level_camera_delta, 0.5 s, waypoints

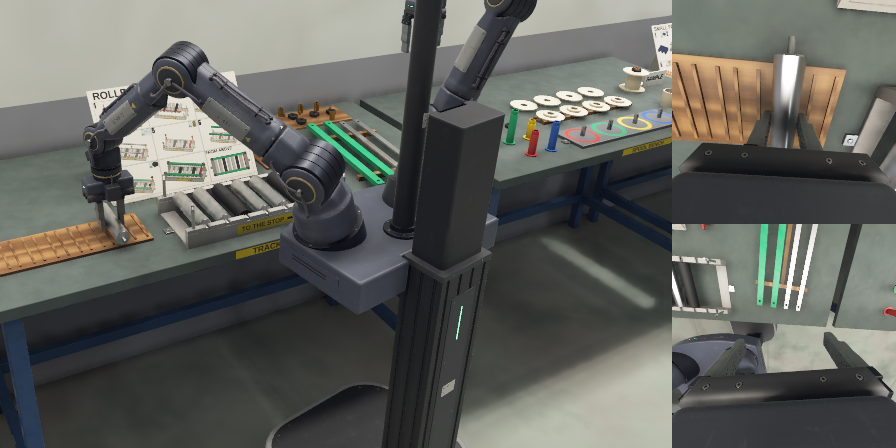R 260 574 2001, 0 100 0, 75 0 66, 110. L -486 944 1622, 0 100 0, 85 0 53, 35. Base. Camera 981, 3 49 87, 100 -6 0

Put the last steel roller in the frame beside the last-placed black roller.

R566520532500528500500 L559417527500499500491 B500500500
